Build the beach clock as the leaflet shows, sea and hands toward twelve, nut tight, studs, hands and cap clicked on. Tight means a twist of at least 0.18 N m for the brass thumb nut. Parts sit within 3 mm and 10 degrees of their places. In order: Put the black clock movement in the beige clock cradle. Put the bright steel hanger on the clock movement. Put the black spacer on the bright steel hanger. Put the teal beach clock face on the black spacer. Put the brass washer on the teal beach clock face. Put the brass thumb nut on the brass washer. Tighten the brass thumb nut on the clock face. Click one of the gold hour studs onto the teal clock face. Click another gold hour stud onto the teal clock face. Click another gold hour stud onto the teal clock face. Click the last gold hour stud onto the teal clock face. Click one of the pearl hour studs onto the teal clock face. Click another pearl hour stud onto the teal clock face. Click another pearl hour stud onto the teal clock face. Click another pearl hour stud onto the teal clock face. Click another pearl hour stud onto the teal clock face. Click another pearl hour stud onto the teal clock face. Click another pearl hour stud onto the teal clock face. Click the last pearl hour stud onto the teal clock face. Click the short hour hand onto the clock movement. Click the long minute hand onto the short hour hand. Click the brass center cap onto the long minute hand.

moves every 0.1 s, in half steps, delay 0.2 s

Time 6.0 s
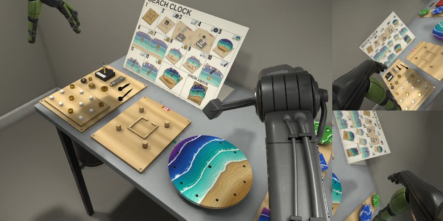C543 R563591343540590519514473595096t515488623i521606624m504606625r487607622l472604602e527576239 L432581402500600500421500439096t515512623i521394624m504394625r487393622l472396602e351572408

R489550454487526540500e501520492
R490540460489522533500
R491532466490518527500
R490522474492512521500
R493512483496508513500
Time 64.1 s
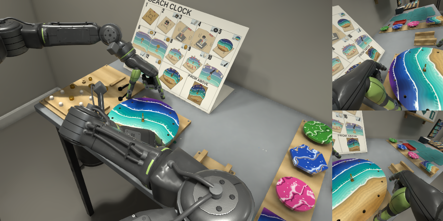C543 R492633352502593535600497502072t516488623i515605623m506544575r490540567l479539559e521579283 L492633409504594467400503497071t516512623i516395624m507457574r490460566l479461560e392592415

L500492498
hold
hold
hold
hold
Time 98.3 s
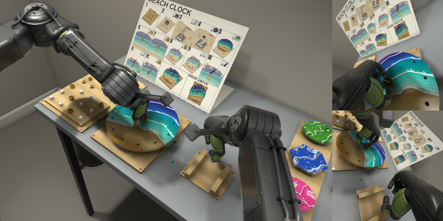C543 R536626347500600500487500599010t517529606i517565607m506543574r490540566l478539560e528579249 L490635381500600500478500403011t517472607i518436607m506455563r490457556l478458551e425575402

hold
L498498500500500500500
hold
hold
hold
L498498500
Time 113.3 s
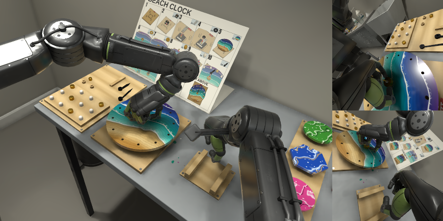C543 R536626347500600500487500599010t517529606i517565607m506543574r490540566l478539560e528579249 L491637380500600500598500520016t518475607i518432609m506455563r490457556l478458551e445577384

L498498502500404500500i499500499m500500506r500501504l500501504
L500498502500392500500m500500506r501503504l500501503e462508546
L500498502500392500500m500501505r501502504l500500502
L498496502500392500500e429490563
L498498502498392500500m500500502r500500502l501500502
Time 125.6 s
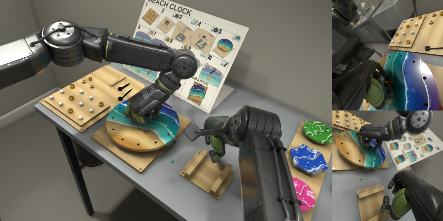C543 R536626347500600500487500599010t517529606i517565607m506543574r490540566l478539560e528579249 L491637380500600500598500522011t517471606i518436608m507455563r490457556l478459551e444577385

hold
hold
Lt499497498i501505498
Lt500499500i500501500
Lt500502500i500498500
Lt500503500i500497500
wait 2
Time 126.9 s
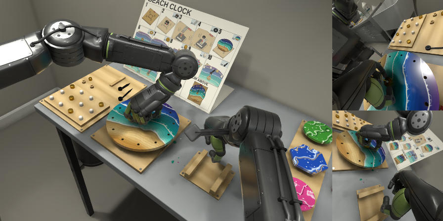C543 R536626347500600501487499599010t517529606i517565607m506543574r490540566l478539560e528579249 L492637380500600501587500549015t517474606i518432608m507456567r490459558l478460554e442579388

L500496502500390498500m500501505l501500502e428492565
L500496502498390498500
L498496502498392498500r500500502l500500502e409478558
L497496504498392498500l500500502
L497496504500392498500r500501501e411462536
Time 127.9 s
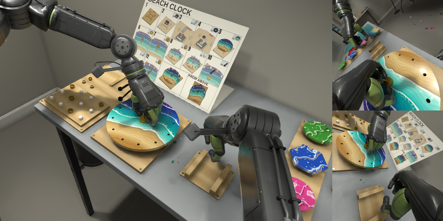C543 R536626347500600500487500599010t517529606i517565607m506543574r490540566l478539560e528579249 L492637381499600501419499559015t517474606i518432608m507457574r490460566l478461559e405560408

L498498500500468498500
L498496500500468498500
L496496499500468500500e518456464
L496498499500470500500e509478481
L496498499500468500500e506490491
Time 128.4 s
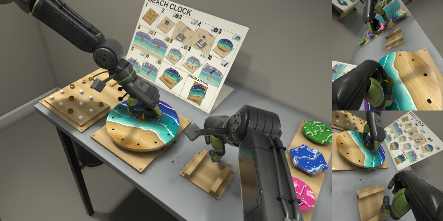C543 R536626347500600500487500599010t517529606i517565607m506543574r490540566l478539560e528579249 L492637381500600500403500522015t517474606i518432608m507457574r490460566l478461559e408544398

L496498499500464500500e508492491
L498498500500462500500e505500497
L500498498500462500500e500516510
L498498500500462500500e499526518
L498498500500460498500e501528518
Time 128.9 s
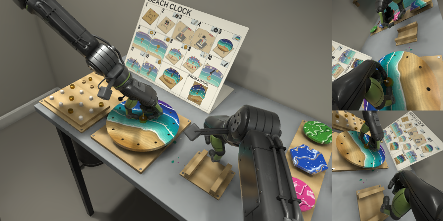C543 R536626347500600500487500599010t517529606i517565607m506543574r490540566l478539560e528579249 L491637381499600500400499490015t517474606i518432608m507457574r490460566l478461559e409544397

L496498499500444498500e513540520
L496500497500418500500e532552517
L496500497500402500500i500505500
L496500497500394500500
L499496496500416500500i500505500
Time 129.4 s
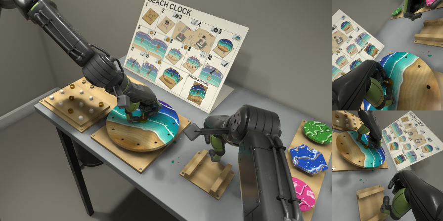C543 R536626347500600500487500599010t517529606i517565607m506543574r490540566l478539560e528579249 L491637381500600499422500437015t517474606i518432608m507457574r490460566l478461559e415553400

L499498496500460502500i500505500
L498500500502514502500t500498499i500502499
L498500502500568500500t501495499i501504498m500500498r500500498l501500499
L497500504500598500500t500492497i501506496m500500497r500500497l501500497e425508546
L497500504500608500500t500492497i501507496m500500497
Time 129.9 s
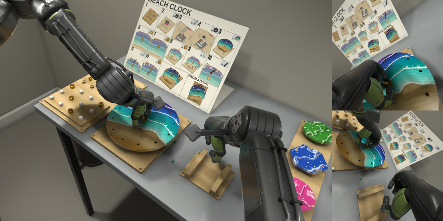C543 R536626347500600500487500599010t517529606i517565607m506543574r490540566l478539560e528579249 L491637381500600500447500415012t517474606i518437608m507457574r490460566l478461559e418555399

L499500504500598500500m500500497r500500497e436510532
L499500504500578500500m500500497r500500497l500500498e461498514
L500500502500564500500t498494497m500500497l501500498
L502500502500560500500m500500497r500500497l500499498
L502500502498558498500t497494497m500500497l500499498e485532518
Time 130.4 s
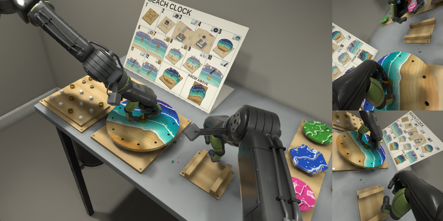C543 R536626347500600500487500599010t517529606i517565607m506543574r490540566l478539560e528579249 L491637381499600500401499485011t520472606i518436608m507457569r490460561l479461555e404555406

L502500502498556498500i502508496m500500497r500499497l500500498e481564529
L502500502498556500500m500500497l500499498e485584532
L502502502498556500500e494588525
L502502500498568498500m500499498r499499499l500499499e512598516
L502502498498580500500e530600505
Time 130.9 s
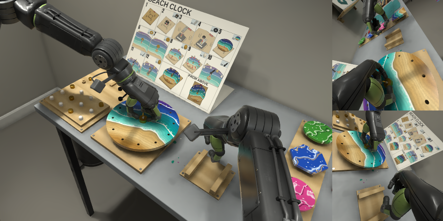C543 R536626347500600500487500599010t517529606i517565607m506543574r490540566l478539560e528579249 L491637381499600500407499537011t519472607i518436608m507457564r490459558l479459552e401571412

L502502500498590500500
L502502498498600500500t497494497m500499500r500499499l500499499
L502502498498606500500
L501502496498610500500
L501502496498610500500e599496441
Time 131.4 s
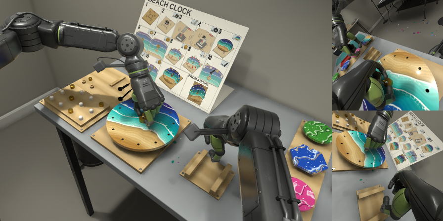C543 R536626347500600500487500599010t517529606i517565607m506543574r490540566l478539560e528579249 L491636381500600501464499593011t519472606i518436608m507455563r490458557l478458551e415588409

L499502496500608500500
L499502496500606500500
L499502496500604500500e576492431
L497502495500602500500e561464437
L496500497500606500500e548444441
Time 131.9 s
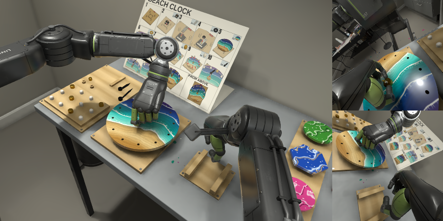C543 R536626347500600500487500599010t517529606i517565607m506543574r490540566l478539560e528579249 L491637381501600500560500580011t518471606i518435608m507455563r490458556l478458551e438587393

L496500497500596500500e534454455
L496500497500554500500
L498500498500518500500
hold
hold
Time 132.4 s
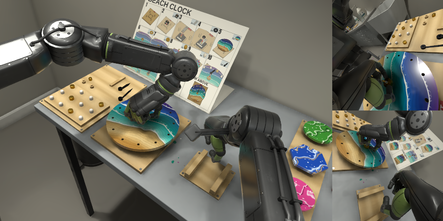C543 R536626347500600500487500599010t517529606i517565607m506543574r490540566l478539560e528579249 L491637381500600500598500520011t518471606i518435608m507455563r490458556l478458551e444578385

L498500498t499497499i501506498
Lt500499500i500502500
L498500498500500500500t500502500i500498500
Lt500503500i500497500
Lt499503500
hold
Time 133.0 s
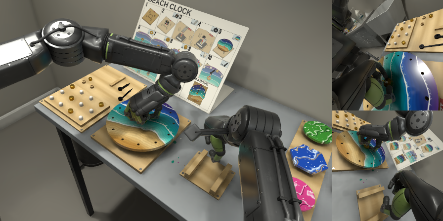C543 R536626347500600500487500599010t517529606i517565607m506543574r490540566l478539560e528579249 L491637380500600500598500519014t518473606i518434608m507455563r490458556l478458551e445578384

L498498500500486500500i499499500m500501503r500501502l500501501
L498498500500446500500m500501507r500503503l501502505e492508509
L498498502500408500500m500502507r500501506l500501503
L499498504500394500500m500500506l501503504e460508544
L499498504500392500500m500500504r500501503l501502503
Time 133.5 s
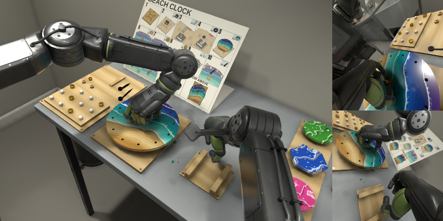C543 R536626347500600501487499599010t517529606i517565607m506543574r490540566l478539560e528579249 L492637380500600500584500554015t517475606i518432608m507456569r490460560l478460554e443579387

L498496502500392498500m500500503r500500502e430492566
L498498502500392498500r500500502l500500502
L498496502498392498500m500500501r500500502e411482560
L498496502498392498500r500500502l500500502
L497496504500392498500r500500502e410468540
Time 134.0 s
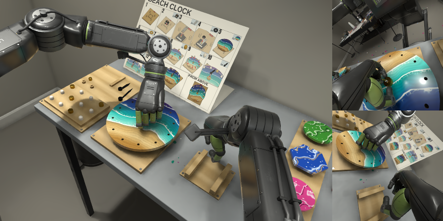C543 R536626347500600500487500599010t517529606i517565607m506543574r490540566l478539560e528579249 L492637381500600501498499600015t517475606i517432608m507457573r490460564l479461558e423576404

L497496504500392498500e419452525
L498496502500400498500m500500501l500499501
L496496499500408498500e463420488
L496496499501430496500
L498496498500454498500
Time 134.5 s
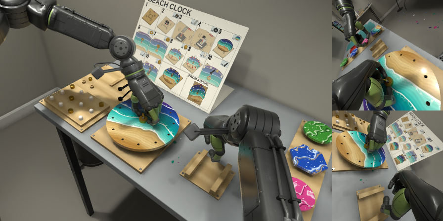C543 R536626347500600500487500599010t517529606i517565607m506543574r490540566l478539560e528579249 L492637381499600500416499555015t517475606i517432608m507456574r490460566l478461560e405562408

L498498498500466500500
L498498500500468500500
L496498501502468498500e521446459
L496496499502470500500e515466472
L496496497500468500500e509486485
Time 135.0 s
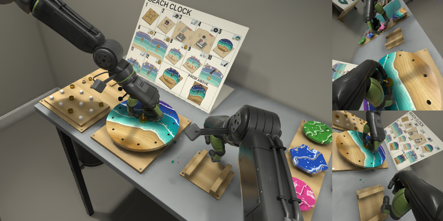C543 R536626347500600500487500599010t517529606i517565607m506543574r490540566l478539560e528579249 L491637381500600500402500521015t517475606i517432608m507456574r490460566l478461560e408545399

L498498500500466500500e506492491
L498500500500464500500e505498497
L498498500500462500500e501510508
L498498500500460498500e497522518
L498498500500460498500e499528520
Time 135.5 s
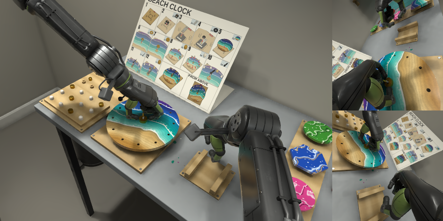C543 R536626347500600500487500599010t517529606i517565607m506543574r490540566l478539560e528579249 L491637381499600500401499489015t517475606i517432608m507456574r490460566l478461560e409544397

L498498500498452500500e507536519
L496500497498428500500e525550518
L496500497500404500500i500505500e551544500
L496498497500394500500
L497498495502406500500i501505500
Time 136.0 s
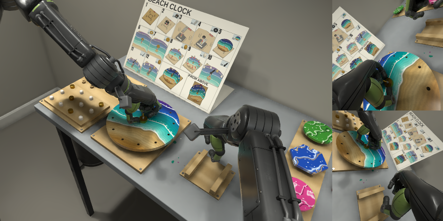C543 R536626347500600500487500599010t517529606i517565607m506543574r490540566l478539560e528579249 L491637382500600499425500434015t517475606i517433608m507456574r490460566l478461560e414554401

L499498496502448500500i501506500
L498500498500498502500
L498500502500552502500t500497499i500502498e464498522
L498500502500590500500t500494499i500504497m500500497r500500498l501500498
L498500502500606500500t500491497i501506495r500500497e421510546
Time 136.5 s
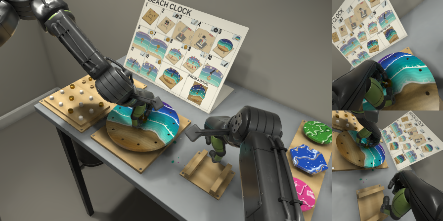C543 R536626347500600500487500599010t517529606i517565607m506543574r490540566l478539560e528579249 L491637381500600500444500417012t518475606i518438609m507456574r490460566l478461560e420555398

L498500502500604500500m500500497l501500497
L500500502500584500500i501508496m500500497r500500497e452500518
L500500502500566500500t499494497i502509496m500500497r500500497l501500497
L500500502500560500500m500500497r500500497
L502500502498558498500m500500497r500500497l500500498
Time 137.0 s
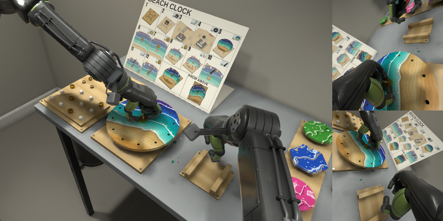C543 R536626347500600500487500599010t517529606i517565607m506543574r490540566l478539560e528579249 L491637381499600500402499481011t519472607i518436608m507456570r490460563l479461557e406556405

L502500502498556498500m500500497r500500497l500500498e484552526
L502500500500556500500e485580532
L502502500500556500500m500500497r500499498l500499498e493590527
L502502500498564500500e505596519
L502502498498576500500e519600509
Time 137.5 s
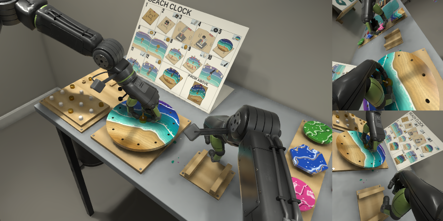C543 R536626347500600500487500599010t517529606i517565607m506543574r490540566l478539560e528579249 L491637381499600501408499539011t519472607i518437608m507456565r490460558l479460553e401570412

L500502498498586500500m500499498r499499499l500499499
L500502498498598500500
L500502498498606500500
L500502498498608500500t498495497r500499499l500499499
L499502496498610502500e601504444
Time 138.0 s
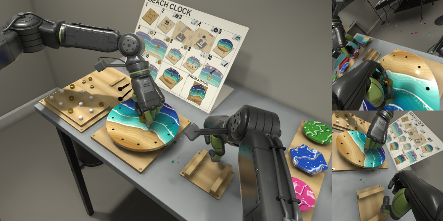C543 R536626347500600500487500599010t517529606i517565607m506543574r490540566l478539560e528579249 L492637381500600501459499591011t519472607i518436608m507455563r490459557l478459552e409586411

L499502496498610502500
L498502498500608500500e593492430
L496502497500604500500
Re500500500 L496502497500602500500e563476435
L496502497500604500500e553450440
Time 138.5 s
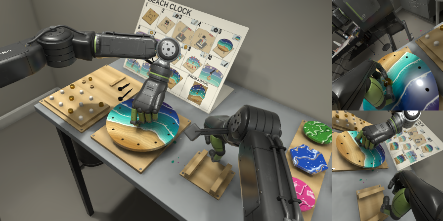C543 R536626347500600500487500599010t517529606i517565607m506543574r490540566l478539560e528579249 L492637381501600500563499578011t518472607i518436608m507455562r490458556l478458551e437587394

L496500497502602500500e539444448
L496500499502568502500
L498500500500526502500
hold
hold
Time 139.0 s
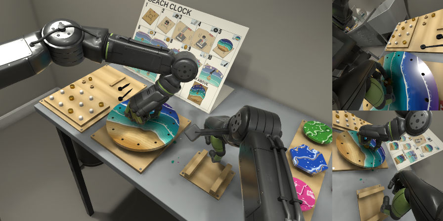C543 R536626347500600500487500599010t517529606i517565607m506543574r490540566l478539560e528579249 L491637381500600500598500520011t518472606i518436608m507455562r490458556l478458551e445578384

Li501507497r500499500
Lt499498499i500503499
Lt500501500i500499500r500501500
Lt500504501i500497500r500501500
Lt500505500i500496500
hold
L496498499t500501500i500498500m500500501r500500501l500500501
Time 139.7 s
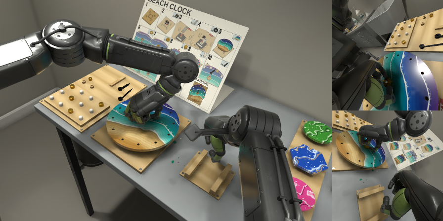C543 R536626347500600500487500599010t517529606i517565607m506543574r490540566l478539560e528579249 L491637380500600500598500520016t518475607i518433608m507455562r490458556l478458551e445578384

Lt499499500i499499500m500501506r500501502l500502504
L496498499500496498500t499499500m500500507r500501506l500501503
L498498500500462498500m500500506r500501505l500501504
L500496502500422500500m499500506e487512518
L499498504500404500500r500500502l501502504
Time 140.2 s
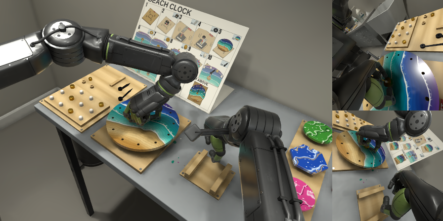C543 R536626347500600501487500599010t517529606i517565607m506543574r490540566l478539560e528579249 L491637380501600500595499531017t517475607i517431608m507456569r490460561l478459554e444578385

L499498504500400500500m500501504r500500502e456504547
L498498502498398500500r500500502l501501503
L498496502500398500500m500500501r500500502e427492561
L498498502500398498500r500500502
L498496502500398498500e414480555
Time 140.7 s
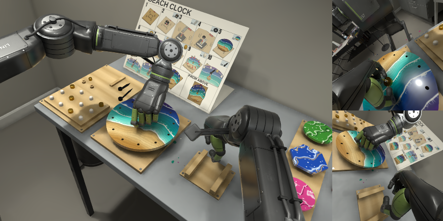C543 R536626347500600500487500599010t517529606i517565607m506543574r490540566l478539560e528579249 L492637381499600501530499595016t517475607i517431608m506457574r490460564l479461559e431579399

L498496502498398498500
L498496502498398498500e415466535
L496498501500398498500
L496496501500400498500e442434505
L496496499500406498500
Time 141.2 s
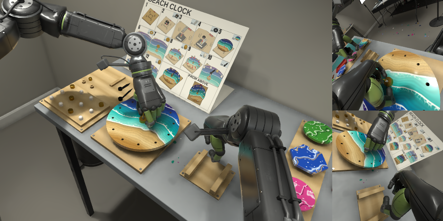C543 R536626347500600500487500599010t517529606i517565607m506543574r490540566l478539560e528579249 L492637381499600501439499579017t517475607i517431608m506456574r490460566l479461559e409570409

L496496497502414498500e502388454
L496496497502428498500
L498496500500448498500e525424445
L498496500500464498500e510472477
L496498501500468500500e506490491
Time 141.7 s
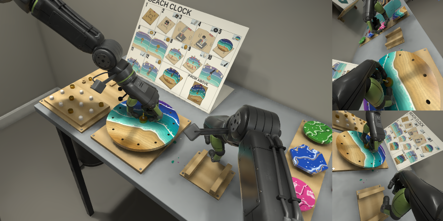C543 R536626347500600500487500599010t517529606i517565607m506543574r490540566l478539560e528579249 L491637381499600500402499518017t517475607i517431608m506456574r490460566l479461559e408544398

L496498501500468500500e505492493
L498498498500468500500e504502499
L499498496500464500500e500518512
L496500497500440500500e499544530
L498498500500414498500e515564535
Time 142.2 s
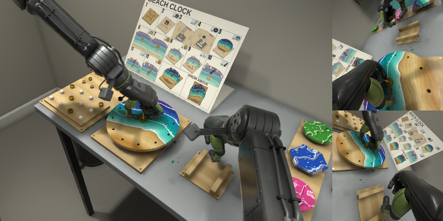C543 R536626347500600500487500599010t517529606i517565607m506543574r490540566l478539560e528579249 L491637381499600500401499488017t517475607i517431608m506456574r490460566l479461559e409544398

L498498502500402498500e538560516
L496498499500404498500
L497498495500438500500
L499498496500476500500
hold
